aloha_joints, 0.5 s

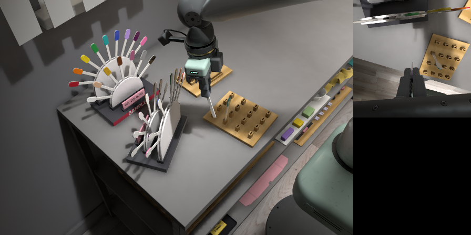R joints -56 14 -24 99 7 75 6, 396 265 210, -10 -5 -99, 42 -91 0, 3. Torso joints 415. Camera 21 716 793, 48 -44 -76, -71 -70 -4
[-0.983, 0.237, -0.420, 1.725, 0.115, 1.314, 0.099, 0.03, 0.415]

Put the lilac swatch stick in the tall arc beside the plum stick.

[-0.994, 0.390, -0.229, 1.488, -0.045, 1.480, -0.543, 0.00, 0.415]
